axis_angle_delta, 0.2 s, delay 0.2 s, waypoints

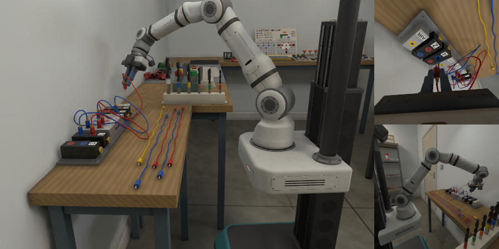R 632 -254 164, 38 45 -81, -78 62 -2, 13. Base. Camera 397 1028 411, -2 -94 -33, -100 3 -2

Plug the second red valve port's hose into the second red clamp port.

position: 3.2 -0.1 -5.1; rotation: 0.88 -0.36 -0.30 5.1; gripper: 0.0
base: 0.0 0.0 0.0
